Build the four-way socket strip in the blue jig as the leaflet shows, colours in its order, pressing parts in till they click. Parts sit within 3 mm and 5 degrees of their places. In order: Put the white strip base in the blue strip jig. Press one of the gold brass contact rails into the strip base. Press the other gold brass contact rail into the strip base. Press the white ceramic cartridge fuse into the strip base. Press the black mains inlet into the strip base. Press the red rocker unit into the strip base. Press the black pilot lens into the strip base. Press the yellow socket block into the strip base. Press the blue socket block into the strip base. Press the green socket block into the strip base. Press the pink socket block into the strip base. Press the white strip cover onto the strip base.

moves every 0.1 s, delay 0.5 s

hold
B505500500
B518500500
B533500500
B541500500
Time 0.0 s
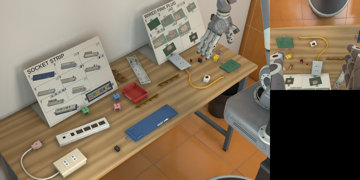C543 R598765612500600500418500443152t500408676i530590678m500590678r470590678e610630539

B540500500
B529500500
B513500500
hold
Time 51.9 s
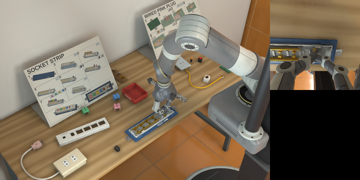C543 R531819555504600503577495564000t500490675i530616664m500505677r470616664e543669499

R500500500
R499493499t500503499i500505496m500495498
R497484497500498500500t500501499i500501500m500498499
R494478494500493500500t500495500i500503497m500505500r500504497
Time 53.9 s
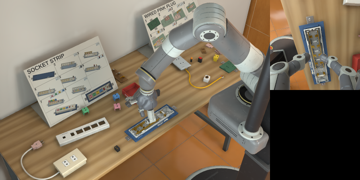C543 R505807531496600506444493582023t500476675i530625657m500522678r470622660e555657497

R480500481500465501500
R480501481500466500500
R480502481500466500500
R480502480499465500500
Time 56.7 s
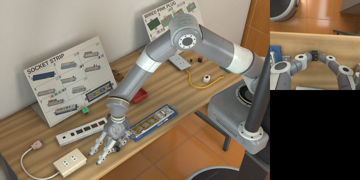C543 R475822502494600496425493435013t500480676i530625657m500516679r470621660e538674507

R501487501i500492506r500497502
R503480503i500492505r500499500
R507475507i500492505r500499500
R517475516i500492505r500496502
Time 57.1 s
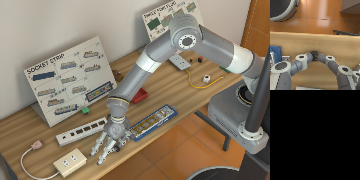C543 R475822502494600496425493435009t500482674i530618663m500514677r470613667e538674507

R527479526499500499500i500492505r500493504
R534486533i500492505r500492504
R538492537
R540497537500501500500r500495502e519483519
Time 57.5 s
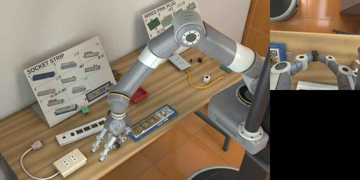C543 R477813504494600496425492435009t500482674i530608669m500514677r470608670e543667508

R540499538i500499500r500495502
R540500539
R540500539
R539500538i500498501r500498501
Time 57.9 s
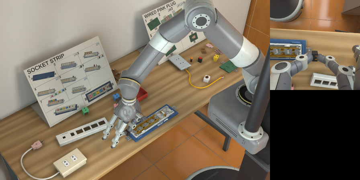C543 R491807517494600495425492435009t500482674i530599675m500514677r470600674e553657518

R539500537
R540501538500501500500
R539502538
R536504535
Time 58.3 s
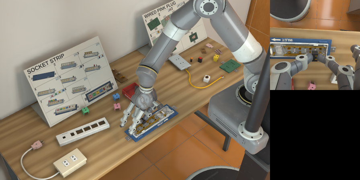C543 R509806534493600495424492435009t500483674i530598675m500514677r470596675e561651528

R532507530
R524512523
R516516515500501499500
R508515507
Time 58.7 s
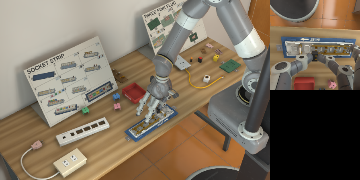C543 R527807551493600495424491436009t500483674i530596676m500514677r470595676e571648540

R502512502
R500506500
hold
hold
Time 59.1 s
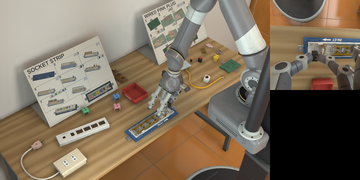C543 R538811561493600494424491436009t500483674i530596676m500514677r470595676e574649548

R500503500501499500500
R500507500
R500508500501500500500
R500506500
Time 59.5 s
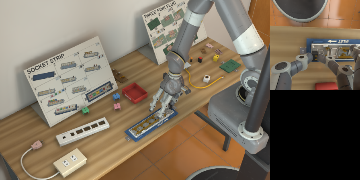C543 R539815562494600494423492437009t500483674i530596676m500514677r470595676e572653552

R500505500
R500505500
R500505500
R500505500
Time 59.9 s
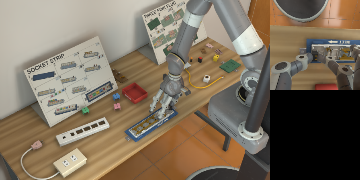C543 R539818562494600496424492436009t500483674i530596676m500514677r470595676e569654553

R500506500
R500509500
R500511499
R500512499
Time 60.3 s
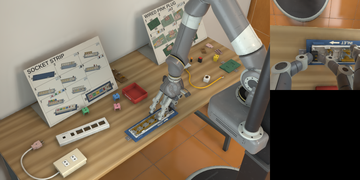C543 R539820562494600496424493436008t500483674i530596676m500514677r470595676e568656554

R500512499
hold
hold
R500503499
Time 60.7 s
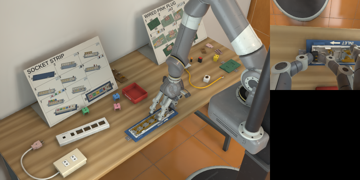C543 R539820562493600496424492436008t500483673i530596676m500515677r470595676e567656555

R500496499
R500496499500500500500
hold
R500498500
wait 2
